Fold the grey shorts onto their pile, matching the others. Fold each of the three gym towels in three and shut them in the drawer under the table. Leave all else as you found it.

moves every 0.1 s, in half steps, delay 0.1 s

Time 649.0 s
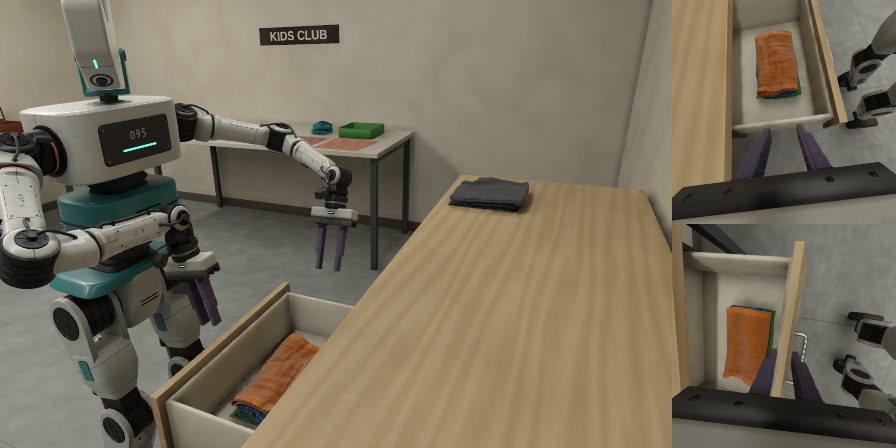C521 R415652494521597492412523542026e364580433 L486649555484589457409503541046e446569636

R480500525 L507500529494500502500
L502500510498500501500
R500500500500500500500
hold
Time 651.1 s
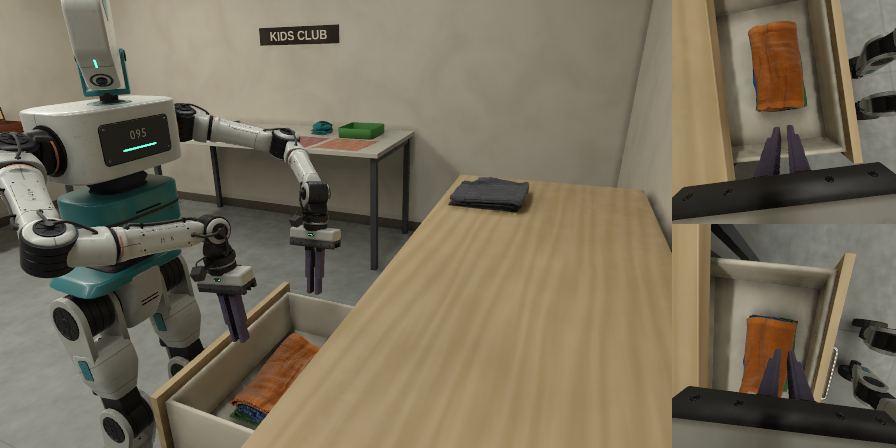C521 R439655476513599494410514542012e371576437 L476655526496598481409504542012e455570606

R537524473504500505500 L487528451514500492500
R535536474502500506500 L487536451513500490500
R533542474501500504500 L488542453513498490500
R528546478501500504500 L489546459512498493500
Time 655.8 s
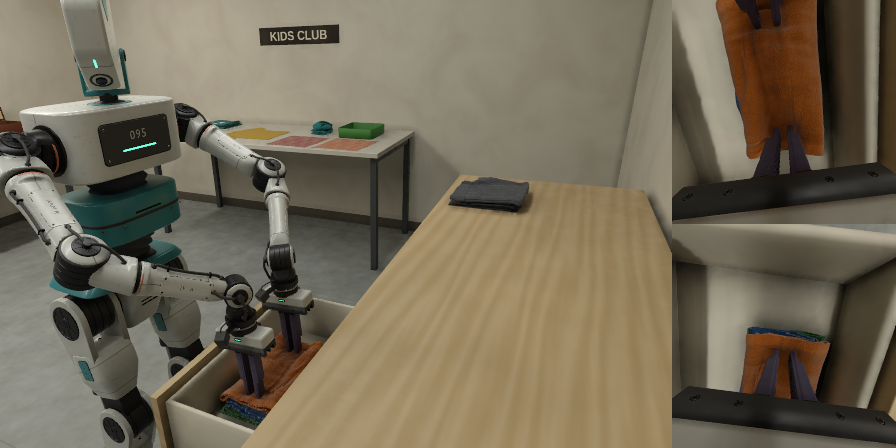C521 R443687470507600497410507542027e374589449 L462687511507600496410507543024e445585579

R502462499 L502462499501498502525
R502462499 L502460499
R500458500e502476484 L503458501500500500500
R498454501e501472480 L501454504
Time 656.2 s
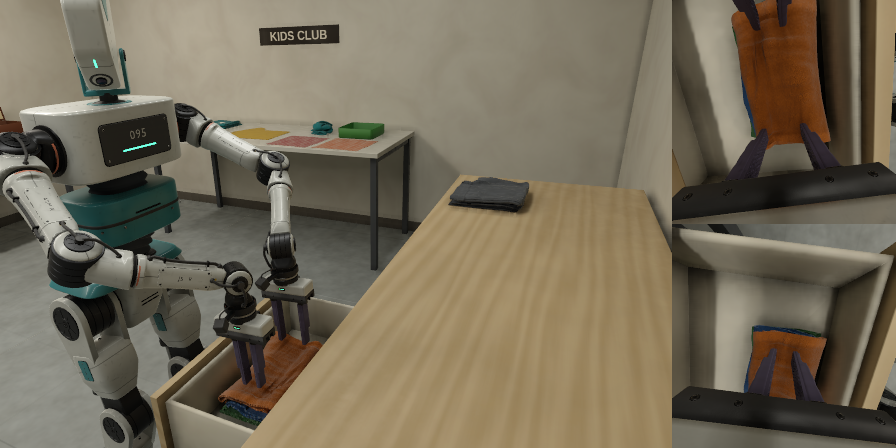C521 R443678471506600497410507542028e374586446 L463678511506600497410507542060e448581581

R493448505 L500448506498500501500
R488442509499500498500 L501444513
R485438512 L505440518497500503500
R482442515499500498500 L504440522495500504500
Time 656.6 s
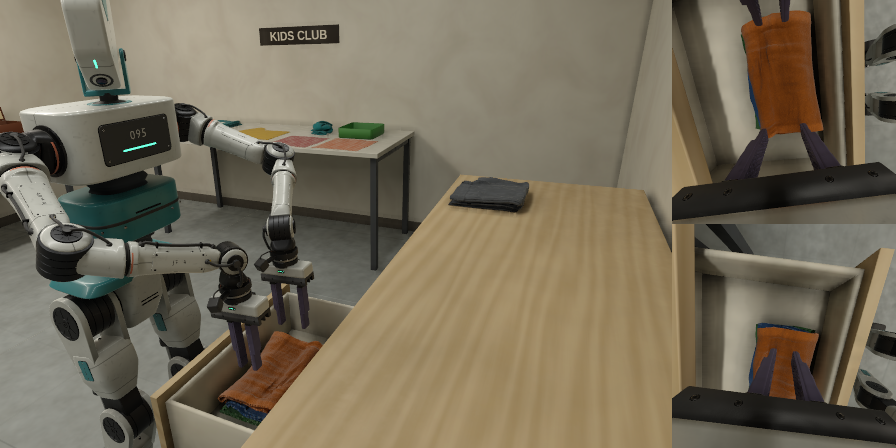C521 R441665472507600497410508542028e372579439 L463665514505600495410507542060e453574588

R479452517499500498500 L505444524494500502500
R475464518497500497500 L504450526496500501500
R471474524499500496500 L505458528495500504500
R467482530499500496500 L504462533493500505500
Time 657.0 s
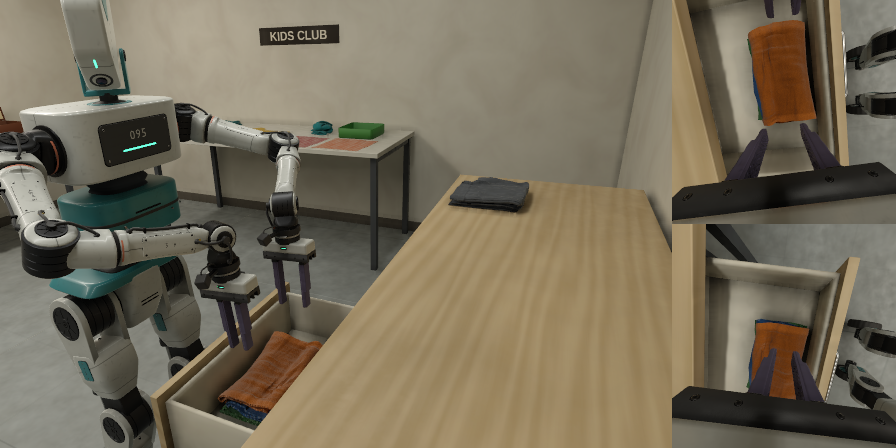C521 R437657476510599495410511542028e370576436 L464655519504600491410508542060e455569596

R459486537498500494500 L504466539491500505500
R452488542495500493500 L506466543491500505500
R450490543495500493500 L505468547492500507500
R452494542497500493500e495504498 L505472547490500508500
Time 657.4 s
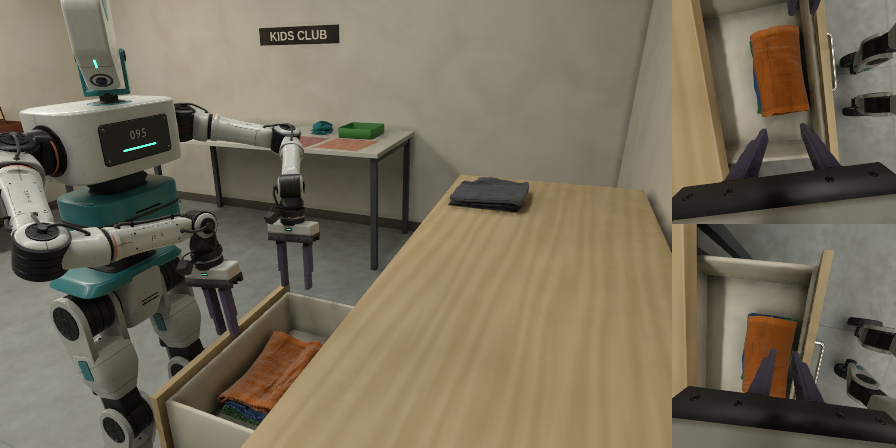C521 R426653485516598492411518542028e367577434 L465646529500599484409506541060e455565613

R453500540497500493500 L505476547490500506500
R457504538497500493500 L505478545491500505500
R457510538496500491500 L503482540491500505500
R457516538495500491500 L503486535491502505500
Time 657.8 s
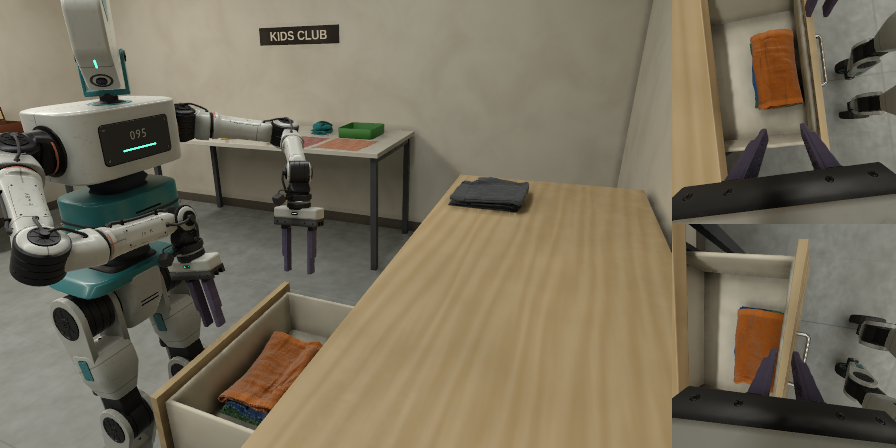C521 R416654494523597490412525541028e366580435 L467641539495597477409506541060e452563626

R456522536495500491500 L502490533493502505500
R462524534496500489500 L503490531493500505500
R469526529496500489500 L501492530493500505500
R475528525496500491500 L500492528493500505500
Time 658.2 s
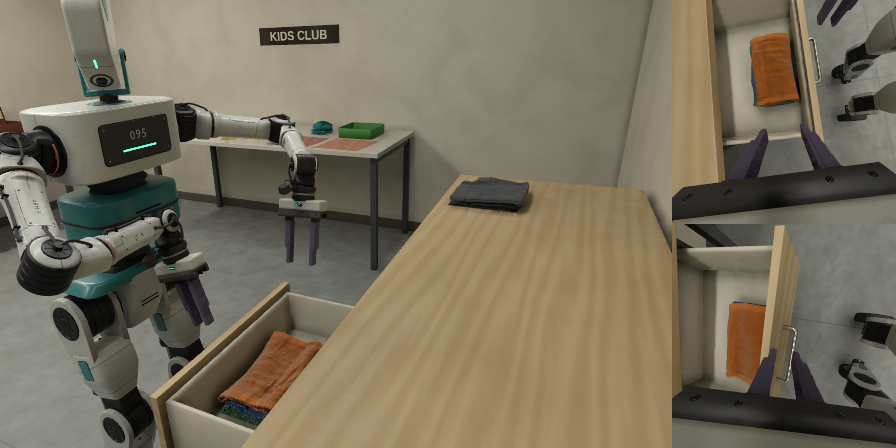C521 R409658501529595486415532541028e366585438 L467639545492596472409505541060e449562633

R485528517497500493500 L502492527493500503500
R493528509495500493500 L503492525494500502500
R500526504495500493500 L501492523494500502500
R501526504498500494500 L501494523494500502500
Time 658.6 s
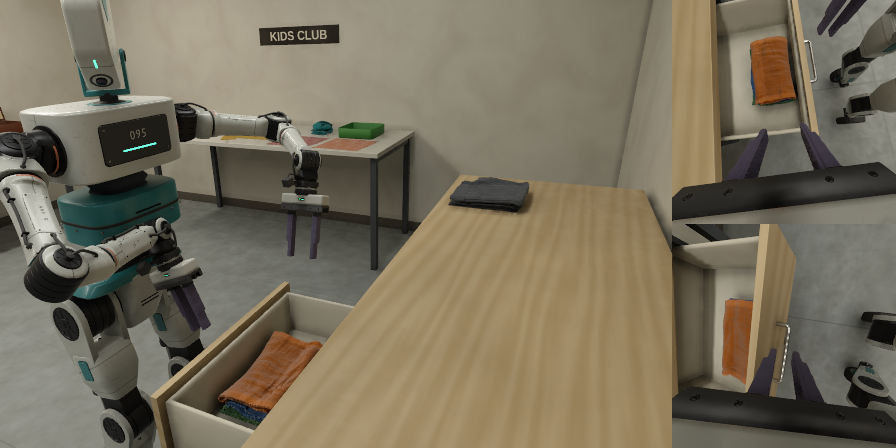C521 R406664504535592483417539539028e366591442 L467637550490594467409505541060e446561640

R503526503498500494500 L500496522495500504500
R503528503498500494500 L501496519495500504500
R504528500499500496500e501506508 L500496517494500502500
R506526500499500496500 L500496517494500502500
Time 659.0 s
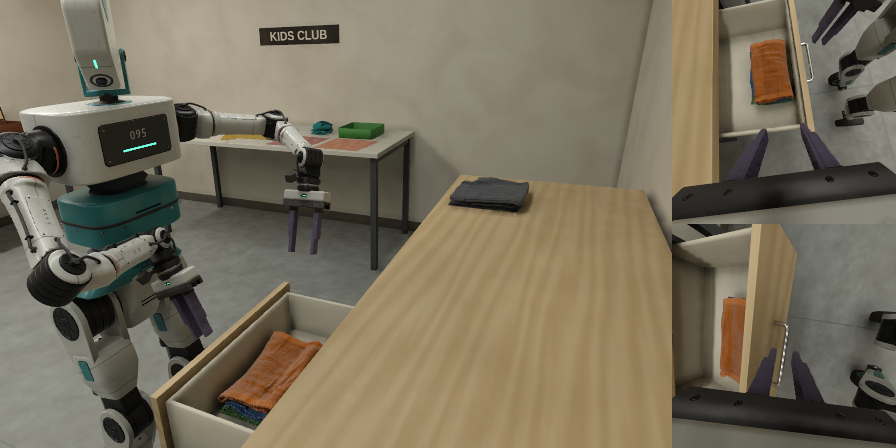C521 R407671505539590481419543539028e365595445 L468636555488592463409505541060e442560646

R508526499499500496500 L499498515
R508528499499498496500 L499500513496500501500
R509526496499498496500 L498500511496500501500
R511524496499500496500 L500500511496500501500
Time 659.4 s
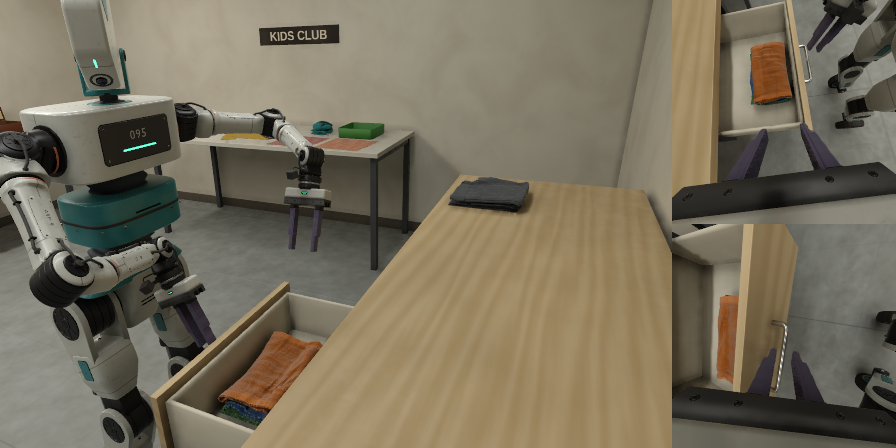C521 R408676504541589480419546538028e365596446 L467636558487591460409505541060e440560649

R507514495
R502504499 L501500502
hold
R500500500
hold
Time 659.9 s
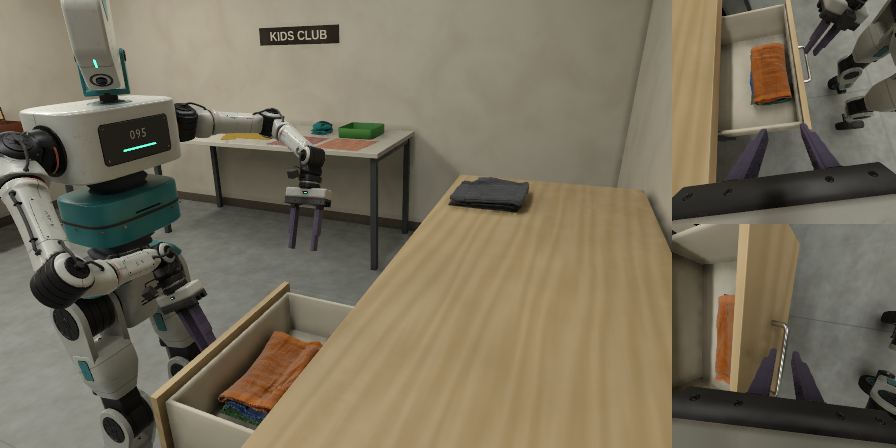C521 R410678504542588480420547538028e364598447 L467636559487590459409505541060e439559650

R503508497
R509516495
R510522494
R513524495
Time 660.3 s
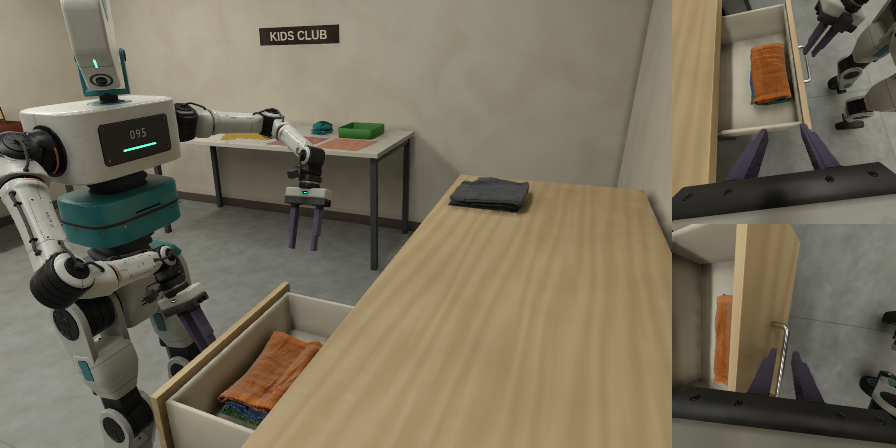C521 R411682503542588480420547538028e364598447 L467636559487590459409505541060e439559650

R513526495
R513524495
R511522496
R509518496
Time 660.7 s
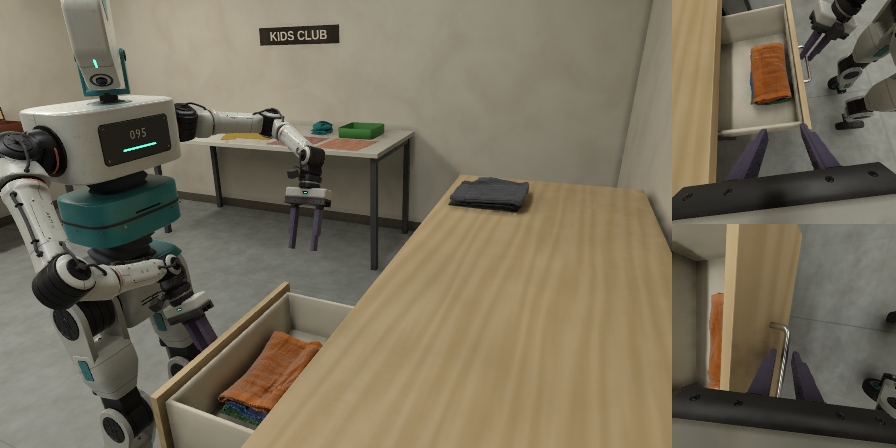C521 R414687501542588480420547538028e364599449 L467636559487590459409505541060e439559650

hold
R502502499
hold
hold
R500500500500500500492
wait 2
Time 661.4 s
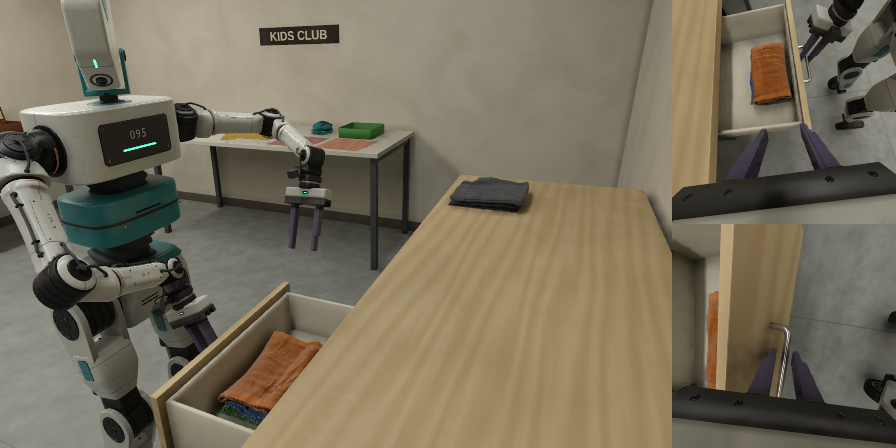C521 R414688501542588480420547538028e364600449 L467636559487590459409505541060e439559650

hold
R500500500500500500492
hold
R500500500500500500495
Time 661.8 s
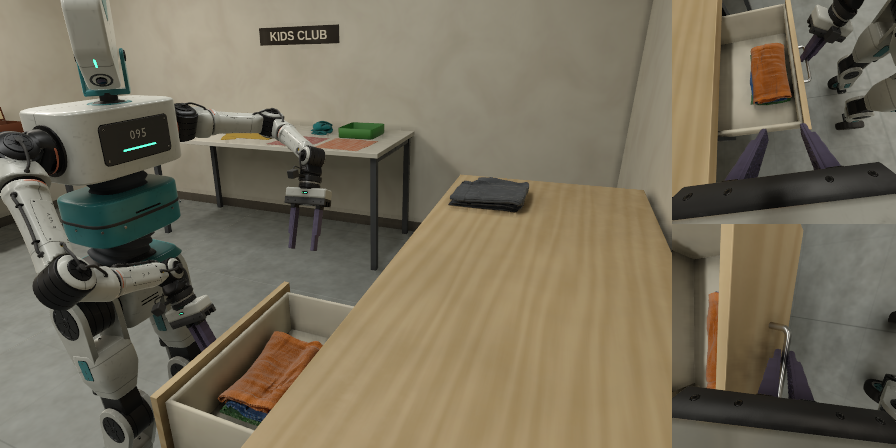C521 R414688501542588480420547538012e364600449 L467636559487590459409505541060e439559650

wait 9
R506500498
R511500496501502497500
R520500490
R531500486500502496500e510492498
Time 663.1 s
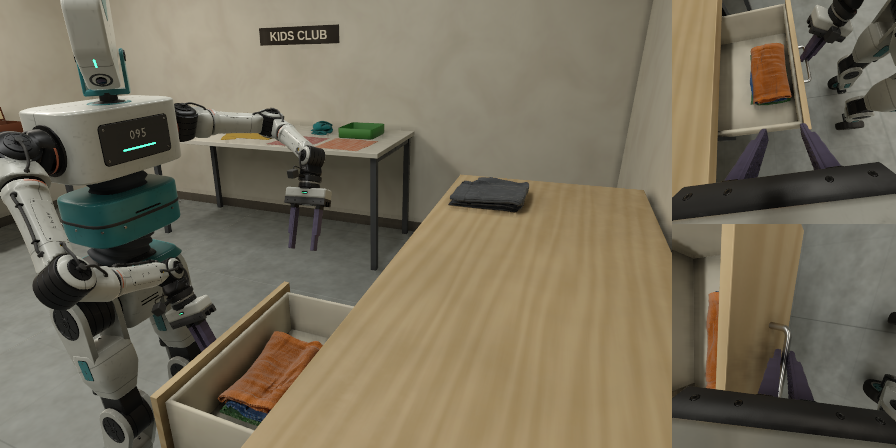C521 R414688501542589480420547537012e364599449 L467636559487590459409505541060e439559650

R542500481498502494500
R545500478497502493500 L502500499
R547500477
R551500476497502493500
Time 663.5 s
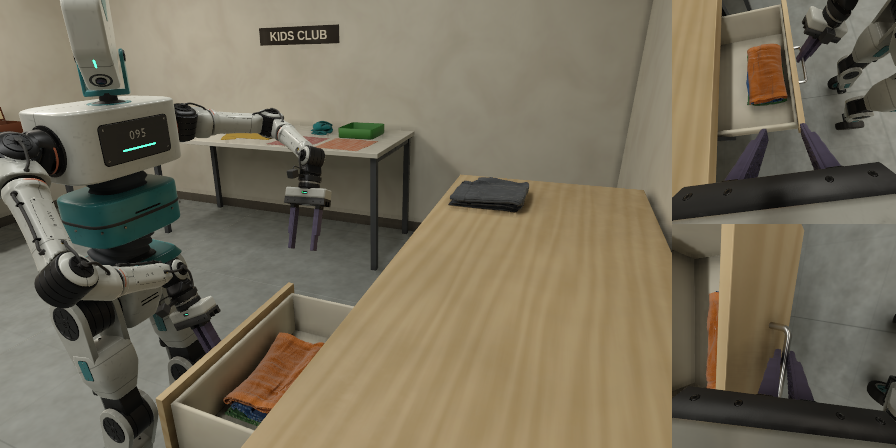C521 R419688499543588480420548537012e366598449 L467635559487590459409505541060e439559650

R556500474497502493500
R558498473497502493500
R560498472497502493500
R560498472496502491500e515490505
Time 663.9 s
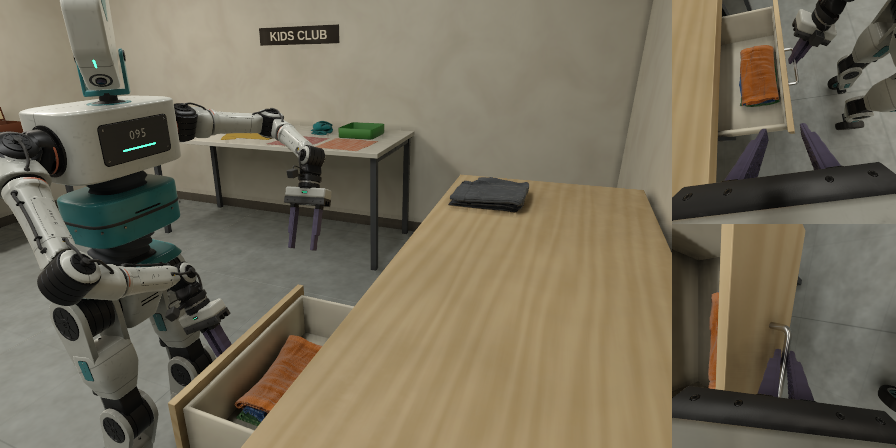C521 R427688495545587479421550537012e367597449 L467635559487590459409505541060e439559650

R562498472496502491500e515490505
R564498471496502491500e513492506
R566498470e514492508
R566498470498502490500e514492508
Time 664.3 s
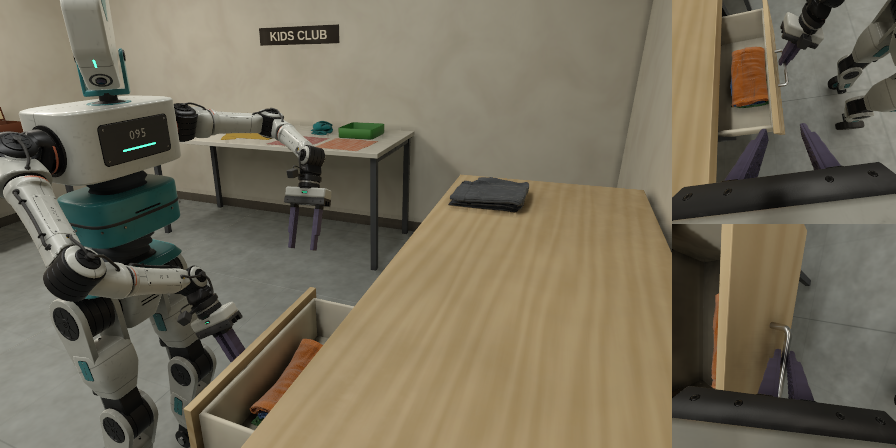C521 R436688491548585477423553536012e370595450 L467635559487590459409505541060e439559650

R566498470498502490500
R563498469496502491500
R563498469497502493500
R563496469497502493500
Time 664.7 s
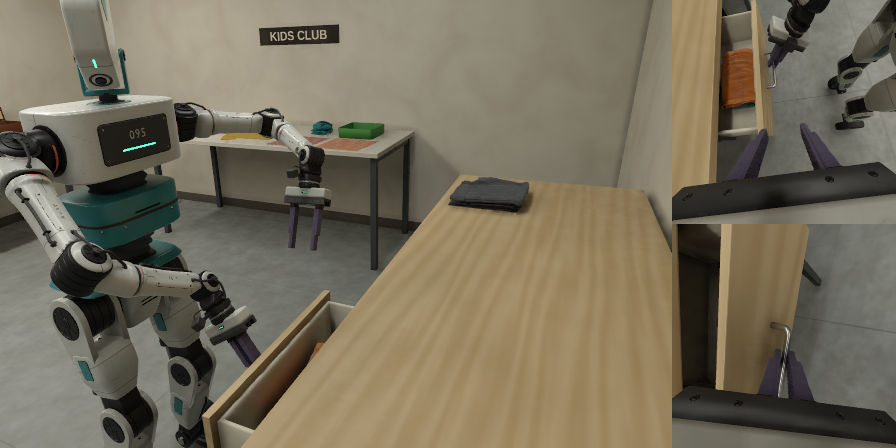C521 R448688485552582476426557534012e373594452 L467635559487590459409505541060e439559650

R561496470497502493500
R560496472496502491500
R558496473496502491500
R554496475497502493500
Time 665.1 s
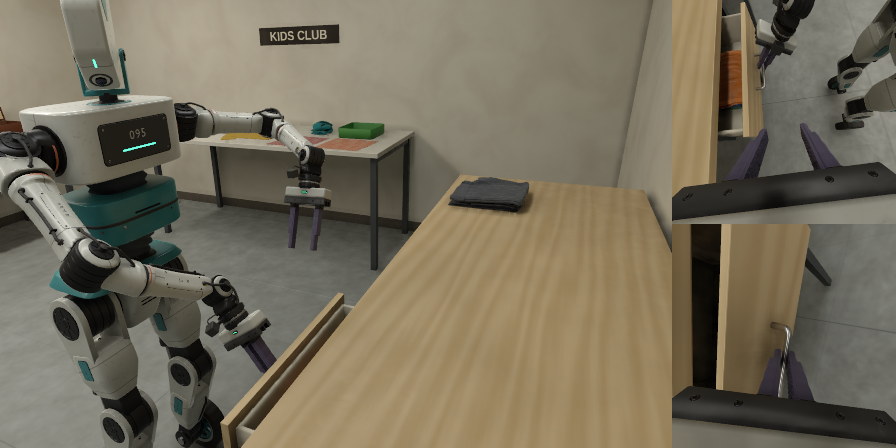C521 R457688481554580475427560534012e375593454 L467635559487590459409505541060e439559650

R551496476497502493500
R549496477
R547496477498502494500
R543496479498502494500
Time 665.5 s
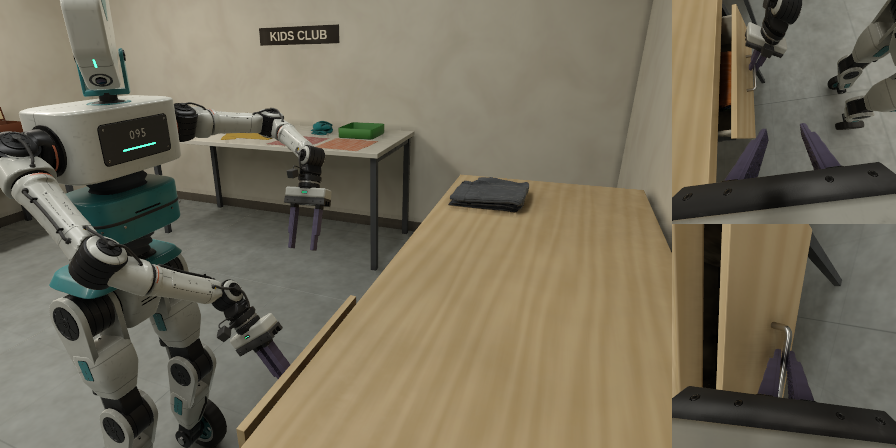C521 R466688477556578474429562533012e378594458 L467635559487590459409505541060e439559650

R538496481498502494500e513496516
R534496483500502494500e512494515
R532496483500502494500
R528496485
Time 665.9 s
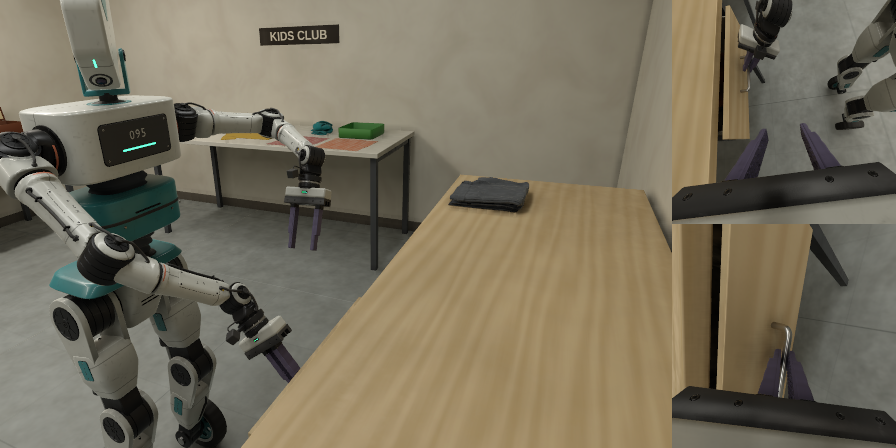C521 R471688474558577473430564533012e380593461 L467635559487590459409505541060e439559650

R520496490499502496500
R514496492
hold
hold
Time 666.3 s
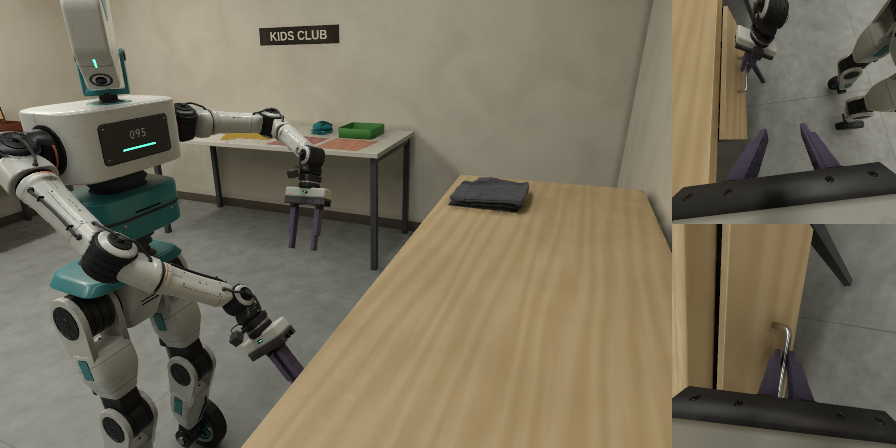C521 R473688474558576473431565532012e381593462 L467635559487590459409505541060e439559650

R514496492
R518496491
R522496489
R522496489
R522496489
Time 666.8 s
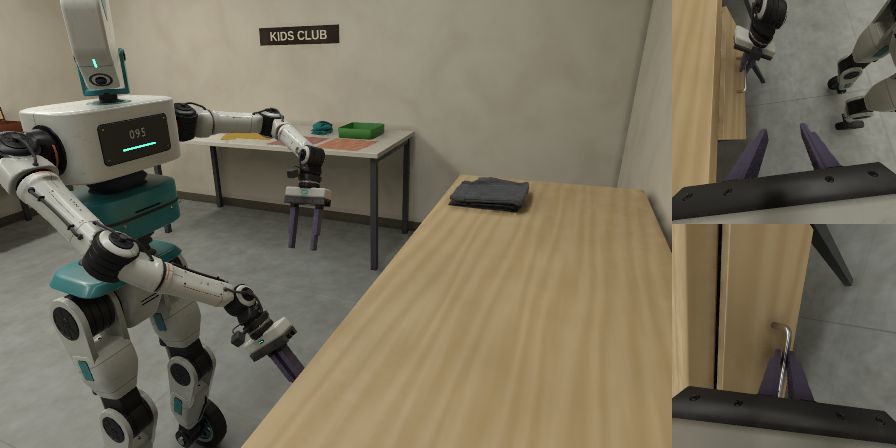C521 R475688473558576472431565532012e381593463 L467635559487590459409505541060e439559650

R522496489
R522496489
R522496489
R522496489
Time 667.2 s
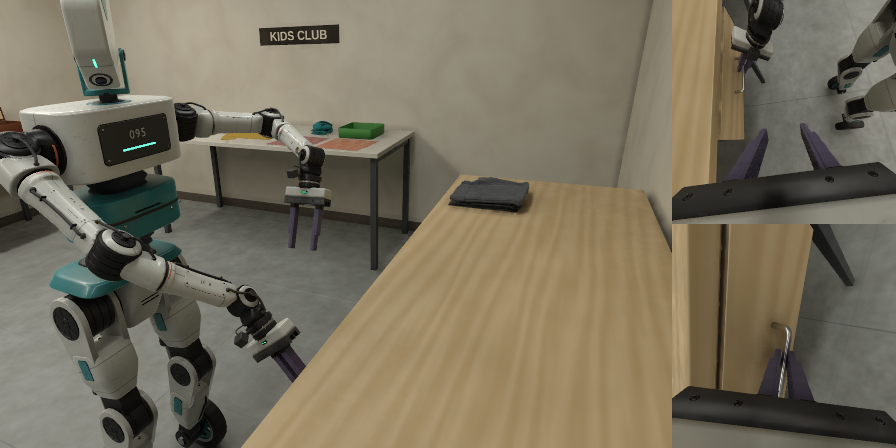C521 R477688472558576472431565532012e382593464 L467635559487590459409505541060e439559650

R520496490
R520496490
R520496490
R522496489
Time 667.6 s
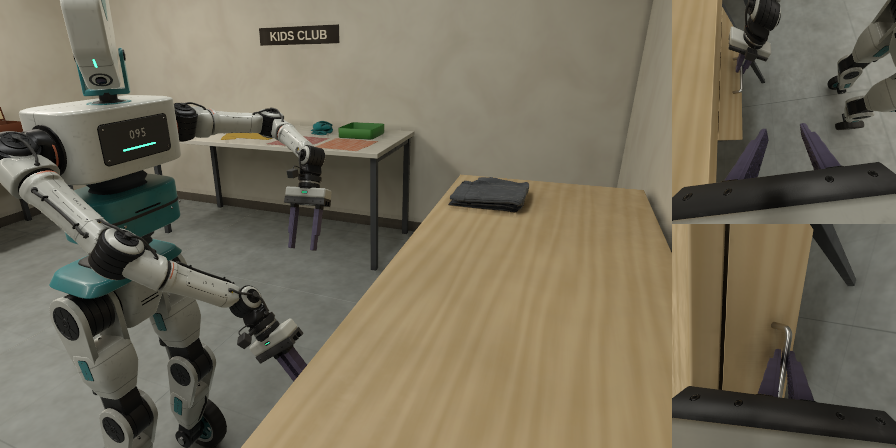C521 R478688471558576472431565532012e383593466 L467635559487590459409505541060e439559650

R522496489
R520496490
R516496492
R518496491
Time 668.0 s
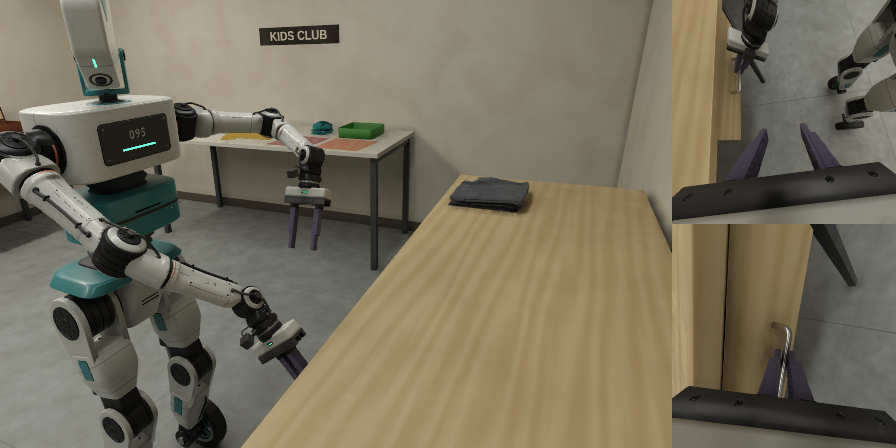C521 R480688471558576472431564532012e384593467 L467635559487590459409505541060e439559650

R520496490
R522496489
R502502499500500500500
hold
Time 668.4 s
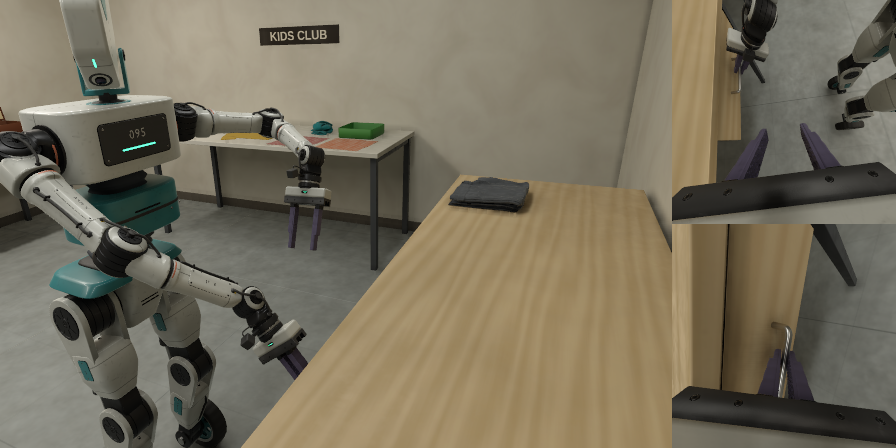C521 R480688471558577472430564532012e384593468 L467635559487590459409505541060e439559650

hold
hold
hold
hold
R500500500
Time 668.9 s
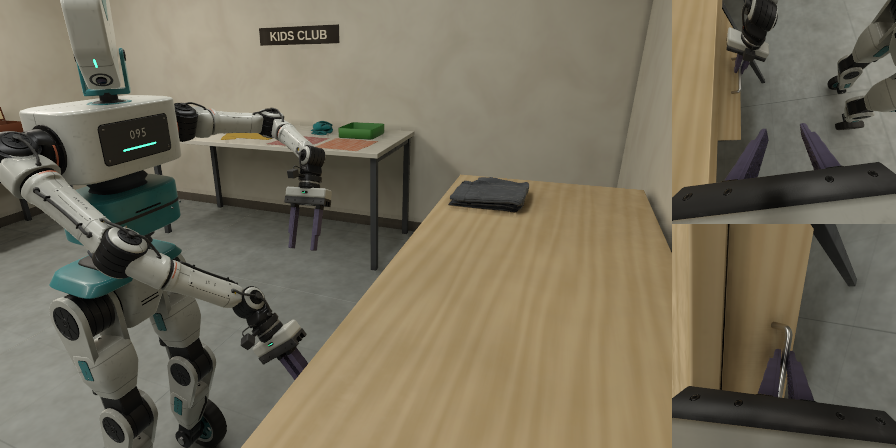C521 R480688471558577472430564532012e384593468 L467636559487590459409505541060e439559650

hold
hold
hold
R500500500500500500515
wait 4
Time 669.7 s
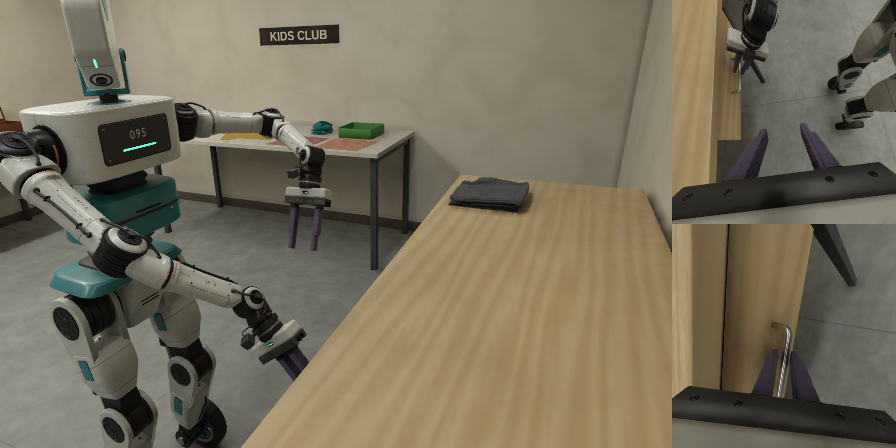C521 R480688471558577472430564532027e384593468 L467635559487590459409505541060e439559650

hold
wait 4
R494494502
R487484505
R483478507
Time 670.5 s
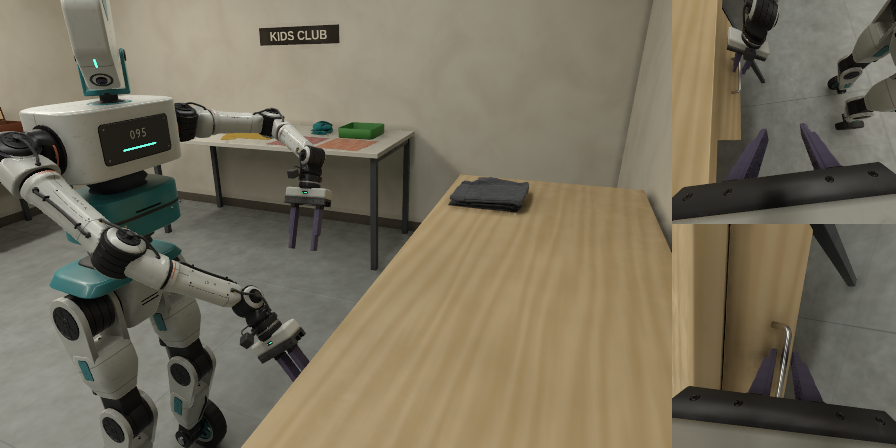C521 R478687471558577472430564532027e383592465 L467636559487590459409505541060e439559650

R482476509
R480472510
R478470511
R475466512
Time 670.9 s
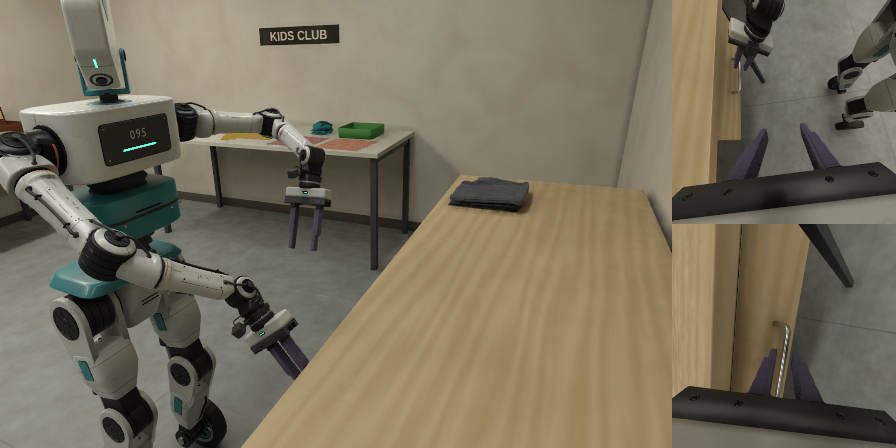C521 R474681473558577472431564532027e381590458 L467636559487590459409505541060e439559650

R475466512
R483478507
hold
R500500500
